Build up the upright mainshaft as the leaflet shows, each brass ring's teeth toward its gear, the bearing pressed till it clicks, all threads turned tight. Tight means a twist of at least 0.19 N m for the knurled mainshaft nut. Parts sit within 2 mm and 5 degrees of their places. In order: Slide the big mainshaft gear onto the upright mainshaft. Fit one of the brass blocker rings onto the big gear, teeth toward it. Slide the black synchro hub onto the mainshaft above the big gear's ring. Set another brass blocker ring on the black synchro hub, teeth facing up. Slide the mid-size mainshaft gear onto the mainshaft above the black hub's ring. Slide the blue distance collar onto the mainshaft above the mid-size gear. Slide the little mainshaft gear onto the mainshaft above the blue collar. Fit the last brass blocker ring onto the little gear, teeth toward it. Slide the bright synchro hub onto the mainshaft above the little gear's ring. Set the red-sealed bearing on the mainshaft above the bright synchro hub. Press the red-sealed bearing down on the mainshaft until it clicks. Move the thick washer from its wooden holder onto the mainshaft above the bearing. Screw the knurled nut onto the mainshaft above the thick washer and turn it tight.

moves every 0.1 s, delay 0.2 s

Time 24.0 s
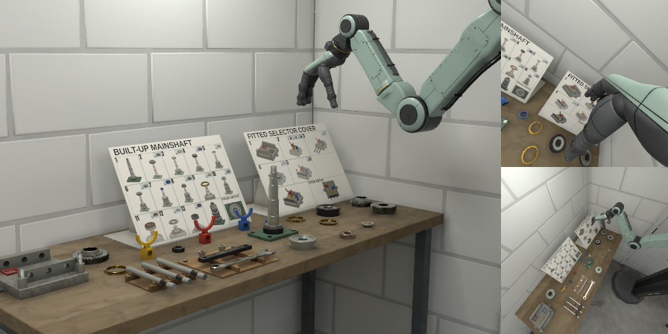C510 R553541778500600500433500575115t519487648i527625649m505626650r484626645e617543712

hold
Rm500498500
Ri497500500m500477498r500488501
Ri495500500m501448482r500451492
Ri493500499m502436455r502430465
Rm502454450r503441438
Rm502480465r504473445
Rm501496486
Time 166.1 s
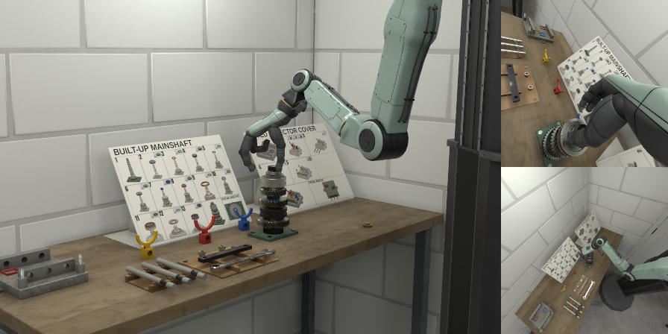C510 R509582725501600500401501511057t526510649i531586650m508587650r487548579e580553657

R497500511500488500500t491514499
R502500513500488501500t485507499
R507500510500487501500t485499500
R511500506500488500500t486492501
R513501500500488500500t491487502
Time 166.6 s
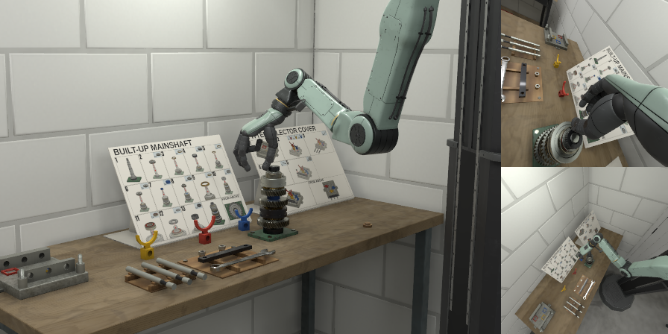C510 R506581728500600500401500488027t525540646i531586650m508587650r487548579e576550666

R515501497500488500500t496483502
R521501495500488500500t501480503
R525501495500489500500t506481503
R518501496499494500500t510486502
Rt507499501
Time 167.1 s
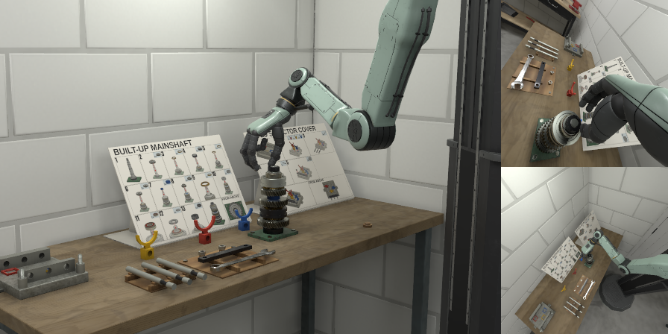C510 R514582728500600501406500466042t510525648i531586650m508587650r487548579e578550669

R500500500500500499500t504506500
hold
R498500499t501505500
R492500491
R486500484
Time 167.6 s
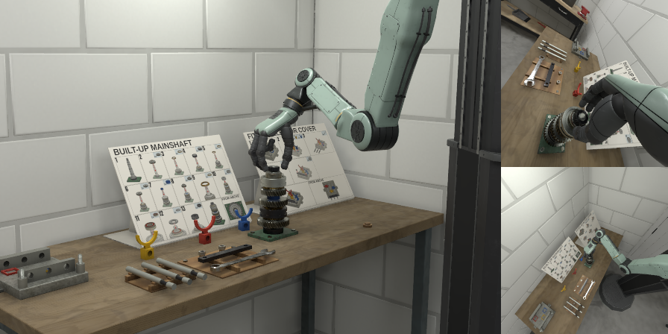C510 R517582727500600500407500463044t519523649i531586650m508587650r487548579e578550669

R486500484
R487500489t502509499
R485501494t500514499
R484501499t497517498
R486500506t493519498
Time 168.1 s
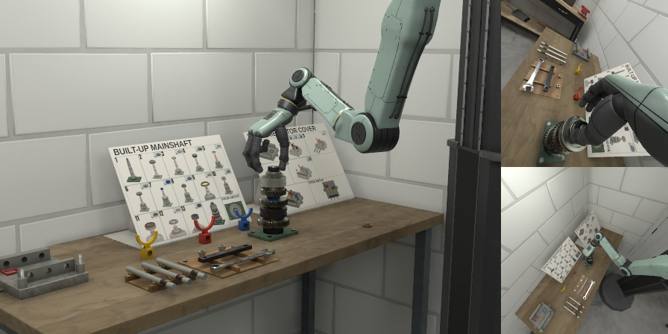C510 R513581721501600500407501463053t522514650i531586650m508587650r487548579e577551666

R488500511t489515497
R493500515t487508498
R499500515t489500499
R505500512t493495501
R509499508t496492502
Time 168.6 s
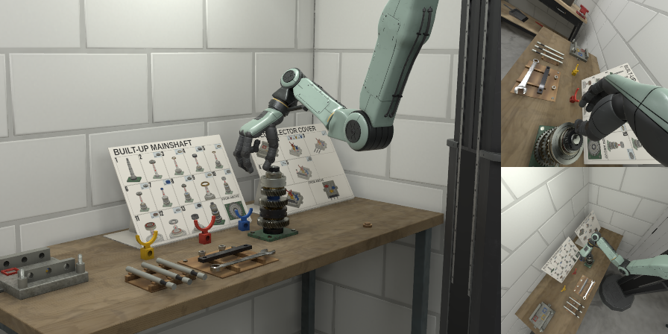C510 R507582723501600500407501463030t520537646i531586650m508587650r487548579e574549668

R511500504t499489502
R513501502t502486503
R516501504t506484503
R519501506t509483503
R517501499t511487502
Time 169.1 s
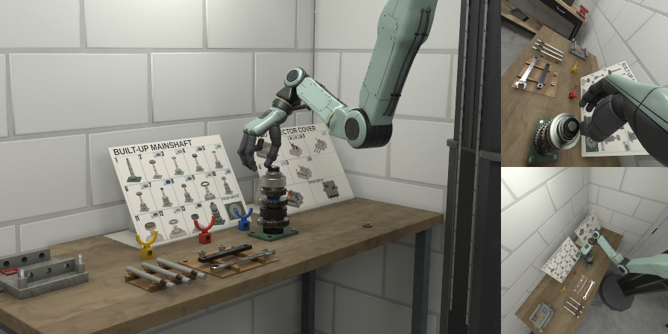C510 R511581728500600501407500463033t509534646i531586650m508587650r487548579e575548671

R511499492t506497501
R505499493t501504500
Rt499506500
hold
hold
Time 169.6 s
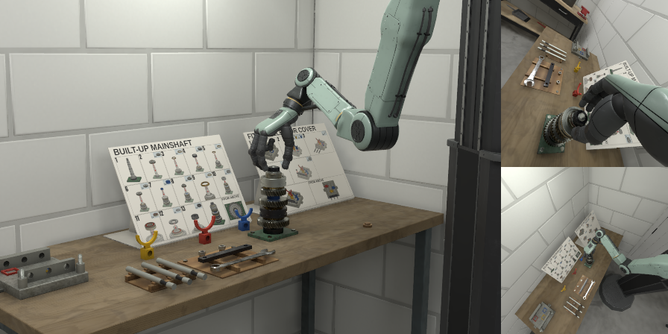C510 R517581727500600500407500463046t521521649i531586650m508587650r487548579e578550669

Rt500502500i500498500m500498500
R500501500t500506500i500495500m500495500
Ri500495500m500495500
Rt500506500i500495500m500495500
R500500500t500501500i500495500m500495500
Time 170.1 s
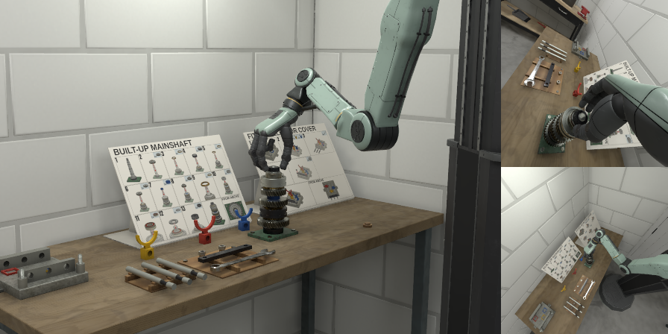C510 R517582727500600500407500463036t519528649i531583650m508583650r487548579e578550669

Ri500495500m500495500
Ri500495500m500495500
R500500499500501500500t500503499i500499500m500499500
R500500500500505500500t501516496i499495498m500495497r500500499
R500500500500511500500t502528492i498490496m499490495r500500496
